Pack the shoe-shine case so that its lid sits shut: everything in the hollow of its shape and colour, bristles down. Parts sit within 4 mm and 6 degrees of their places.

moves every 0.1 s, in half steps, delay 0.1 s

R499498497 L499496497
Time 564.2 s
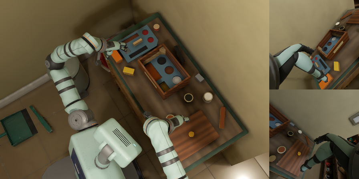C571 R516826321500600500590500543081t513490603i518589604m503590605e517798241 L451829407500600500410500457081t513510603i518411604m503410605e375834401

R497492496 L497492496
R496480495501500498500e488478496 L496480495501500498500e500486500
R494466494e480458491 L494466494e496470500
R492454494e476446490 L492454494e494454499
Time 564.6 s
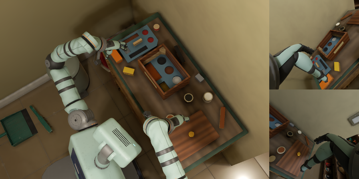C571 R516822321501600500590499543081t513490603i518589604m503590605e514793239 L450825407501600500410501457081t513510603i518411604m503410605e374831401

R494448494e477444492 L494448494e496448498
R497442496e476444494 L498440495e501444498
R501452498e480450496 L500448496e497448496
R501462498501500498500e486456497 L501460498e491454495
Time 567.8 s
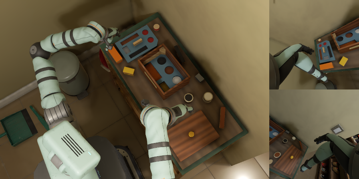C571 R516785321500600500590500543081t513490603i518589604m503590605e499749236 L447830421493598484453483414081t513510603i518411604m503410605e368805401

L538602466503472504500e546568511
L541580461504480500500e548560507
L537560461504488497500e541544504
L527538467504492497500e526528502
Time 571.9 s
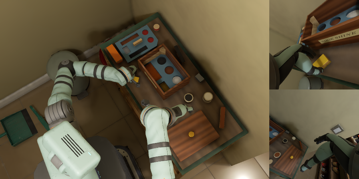C571 R516785321500600500590500543081t513490603i518589604m503590605e499749236 L466887398496599487472486405043t513488604i518433605m504433605e387847396

L497526496t500497500i500503500m500504500
L499508497t500496500i500508500m500509500
L499498497t500497500i500505500m500505500
Lt500496500i500505500m500505500
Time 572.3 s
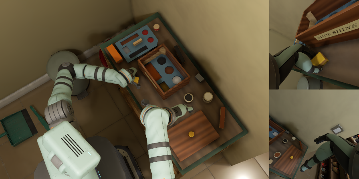C571 R516785321500600500590500543081t513490603i518589604m503590605e499749236 L465891398496599487472486405033t513484604i518438605m504439605e386849394

Lt499500500i500501500m500501500
Lt500493499i500506499m500503499
Lt501485496i500510497m500505498
Lt502481495i500512497m500506498
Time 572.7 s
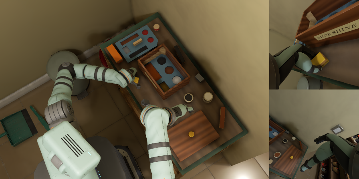C571 R516785321500600500590500543081t513490603i518589604m503590605e499749236 L465891398496599487472486405029t513482604i518441605m504441605e386849394

L499478497
L499452497t502482495i499513497m500508498
L499420497
L504392497500502500500
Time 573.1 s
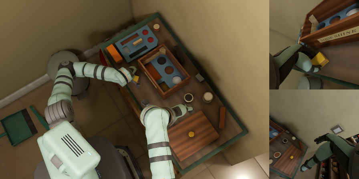C571 R516785321500600500590500543081t513490603i518589604m503590605e499749236 L465881398497599487472486405027t513481604i518442605m503441605e387844397

L528386490499514502500m500507498e544446528
L559394482496528503500e572462518
L592432472496542503500e596498499
L615476466495552502500e609536474
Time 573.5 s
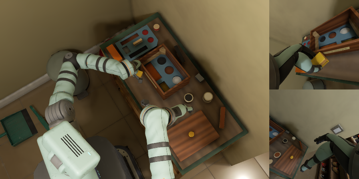C571 R516785321500600500590500543081t513490603i518589604m503590605e499749236 L475862396493599486458485411027t513481604i517442605m503441605e396836401

L623502463495556502500e611550457
R497496496 L622512463496556503500
L599512466497548501500
L570508474500534500500
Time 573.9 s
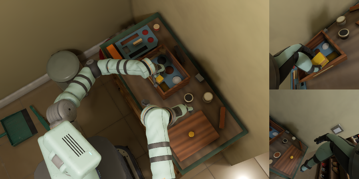C571 R516785321500600500590500543081t513490603i518589604m503590605e499749236 L503863388484598487424479439027t513481604i517442605m503441605e424844392

L537504486501518498500
L511500492
L499498497
hold
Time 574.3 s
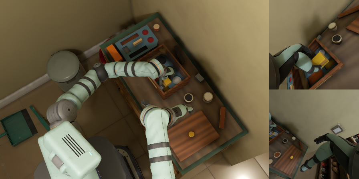C571 R516785321500600500590500543081t513490603i518589604m503590605e499749236 L508864386483598489419480445027t513481604i517442605m503441605e428844390

hold
hold
L498516499500504496500
L500538500500506491500
L498556499
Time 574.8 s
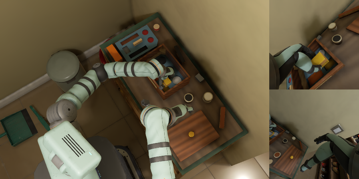C571 R516785321500600500590500543081t513490603i518589604m503590605e499749236 L508866387484598489418481446027t513481604i517442605m503441605e427845390

L498566499t500482495
L499566497
L499558497
L497542496
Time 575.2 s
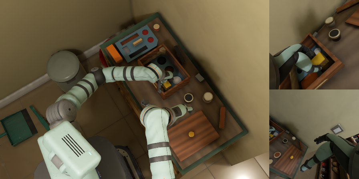C571 R516785321500600500590500543081t513490603i518589604m503590605e499749236 L508882387487598489417483447027t512481604i517442605m503441605e423854386

L496524498
L498516499
L499514497
hold
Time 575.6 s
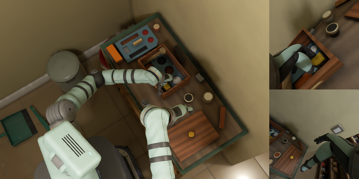C571 R516785321500600500590500543081t513490603i518589604m503590605e499749236 L508888387487598489417483447027t512481604i517442605m503441605e422855385

hold
hold
L498498499t501486497i500509497m500505498
Lt500495499i500503499m500502499
Lt500501500i500499500m500499500
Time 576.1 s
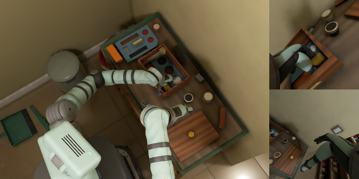C571 R516785321500600500590500543081t513490603i518589604m503590605e499749236 L508889387487598489417483447027t512481604i517442605m503441605e421856385

Lt500501500i500499500m500498500
Lt500501500i500498500m500498500
Lt500502500i500497500m500497500
Lt500502500i500497500m500497500
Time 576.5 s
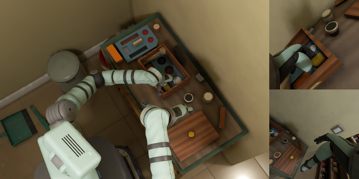C571 R516785321500600500590500543081t513490603i518589604m503590605e499749236 L508889387487598489417483447032t512484604i518440605m503439605e421856385

L499496497t500502500
L499492497
L499472497
L499450502501498498500
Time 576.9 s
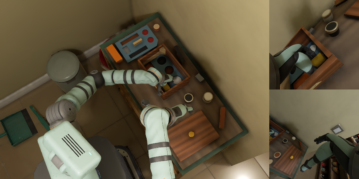C571 R516785321500600500590500543081t513490603i518589604m503590605e499749236 L508888387487598489417483447036t512486604i518437605m503437605e422855385

L497426519505488496500t500499500i500499500
L493410539509478491500t500502500i500497500m500497500
L490404553513470489500i500497500e504472518
L488410557513468489500t501502500
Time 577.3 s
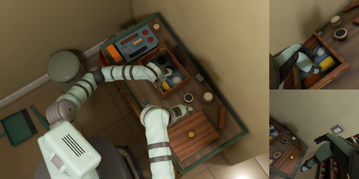C571 R516785321500600500590500543081t513490603i518589604m503590605e499749236 L508871394493599492423490437038t512486604i518436605m503435605e422849389

L492430545512474490500
L495450531510480494500
L497472514
L499490502503498499500
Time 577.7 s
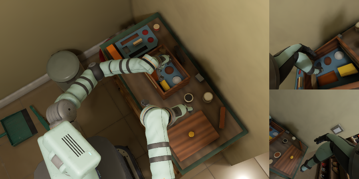C571 R516785321500600500590500543081t513490603i518589604m503590605e499749236 L506858403500600499436499423041t513487604i518434605m503434605e423845392

hold
hold
B501500499
B506503489
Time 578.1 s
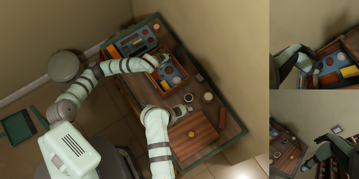C571 R516785321500600500590500543081t513490603i518589604m503590605e499749236 L506858403500600500436500423041t513488604i518434605m503434605e423845392

B516508472
B526513457
L506504506 B531515449
B531514449
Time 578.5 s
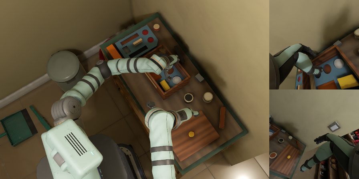C571 R523785317501600501593499536081t513490603i518589604m503590605e501749235 L520857400500600500430501429041t513488604i518434605m503434605e437845396

B525511458
B515507474
hold
hold
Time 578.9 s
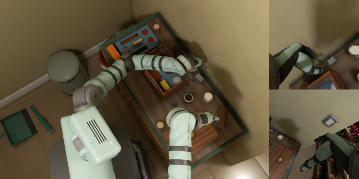C571 R539786314499600500597501524081t513490603i518589604m503590605e503749232 L546859396499600500422499438041t513488604i518434605m503434605e460845400

hold
hold
hold
hold
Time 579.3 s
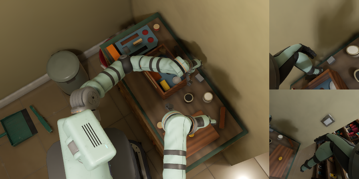C571 R535785312501600500597499524081t513490603i518589604m503590605e503749232 L543857394500600500421500438041t513488604i518434605m503434605e460845400

hold
hold
hold
hold
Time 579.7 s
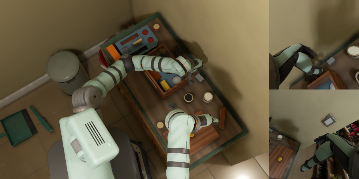C571 R537785313500600500597500524081t513490603i518589604m503590605e503749232 L544858395500600500421500438041t513488604i518434605m503434605e460845400

L508524502
L522554505
L532580508
L534596509
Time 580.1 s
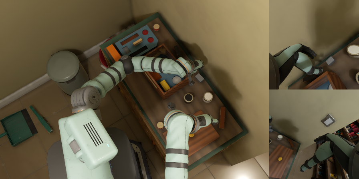C571 R537785312500600500597500524081t513490603i518589604m503590605e503749232 L547867396500600500422500438041t513488604i518434605m503434605e460848398

L528582508
L520558506
L510530503
hold
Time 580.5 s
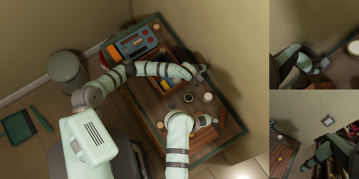C571 R537785312500600500597500524081t513490603i518589604m503590605e503749232 L553883398499600500422499438041t513488604i518434605m503434605e461851395

hold
hold
L497516496
L499538497t500497500i500503500m500503500
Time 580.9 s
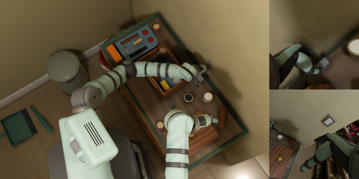C571 R537785312500600500597500524081t513490603i518589604m503590605e503749232 L553884398500600500421500438041t513488604i518434605m503434605e461851395

L499544497t500496500i500502500m500501500
L499540497t500491499i500505499m500503499
L496522498t500496500i500504500m500504500
L496504498t500496500i500505500m500510500
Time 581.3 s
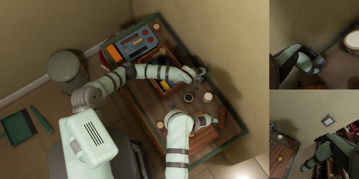C571 R537785312500600500597500524081t513490603i518589604m503590605e503749232 L554893398500600500422500438035t513484604i518437605m503435605e461854393

Lt500498501m500507501
Lt500497500i500504500
Lt500502500i500504500m500499500
Lt500499500i500502500m500502499
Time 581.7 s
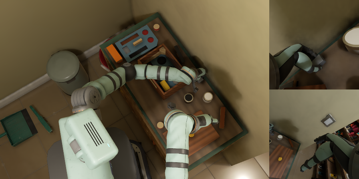C571 R537785312500600500597500524081t513490603i518589604m503590605e503749232 L553894398500600500422500438026t513480605i518442605m503442606e460854393

Lt500492498i500503499m500504498
Lt501483496i500507498m501506498
Lt502479494i500510497m501507498
L499492497t501481495
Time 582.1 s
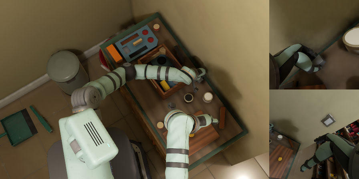C571 R537785312500600500597500524081t513490603i518589604m503590605e503749232 L553894398500600500422500438024t513480604i518443605m503443605e460854393

L499472497i499511497m500508498
L498446499
L496414498m500508497e510472515
L490390502e511464522
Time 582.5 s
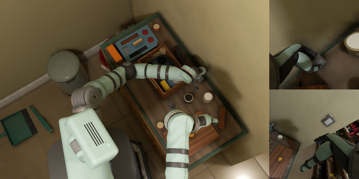C571 R537785312500600500597500524081t513490603i518589604m503590605e503749232 L553887398500600500422500438023t513479604i517443605m503443606e461851395

L466386514
L435400529500502500500
L408434542500504500500
L389470552
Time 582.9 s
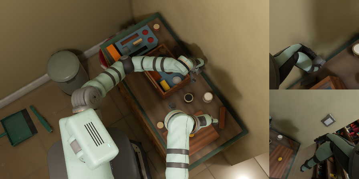C571 R537785312500600500597500524081t513490603i518589604m503590605e503749232 L544865402501600500421501439023t513479604i517443605m503444605e452846404

L380488556499504502500
L380496556
L381498555501504503500
L379496554501506503500e373486517
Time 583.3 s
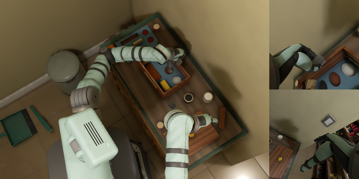C571 R537785313500600500597500524081t513490603i518589604m503590605e503749232 L518863415501600500419501441023t513479604i517443605m503444605e425844413

L379496554e375492502
L381498555501504503500e381496489
L380498556501504503500e391502476
L380498556502504501500e396508465
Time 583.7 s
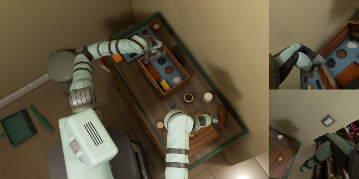C571 R537785312500600500597500524081t513490603i518589604m503590605e503749232 L492863427501600500417500444023t513479604i517443605m503444605e399844411

L380498556502504501500e406508459
L382504553e421514453
L396524547499502502500e440526450
L413546540501502503500
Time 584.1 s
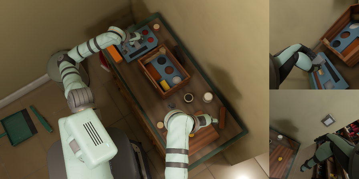C571 R537785312500600500597500524081t513490603i518589604m503590605e503749232 L469864438501600500416501446023t513479604i517443605m503444605e384846403

L440564527501502503500
L466574514
L485568503
L494554499e510536473
